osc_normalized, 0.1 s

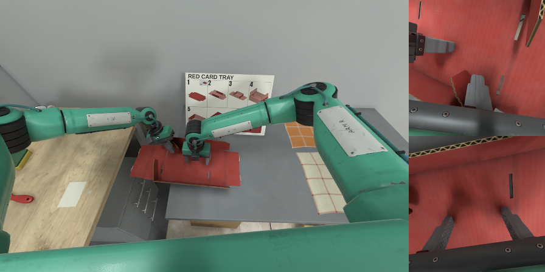R 517 -2 875, 0 0 -100, -16 -99 0, 80. L 577 114 895, -21 -40 -89, 9 90 -42, 0. Base. Head -4 50. Camera 131 -5 1527, 63 -5 -77, -8 -100 0

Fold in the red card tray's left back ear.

[0.000, 0.000, 0.000, 0.000, 0.000, 0.000, -0.46, 0.025, -0.025, -0.005, 0.000, 0.000, 0.000, 1.00, 0.000, 0.000, 0.000, 0.000, 0.000]
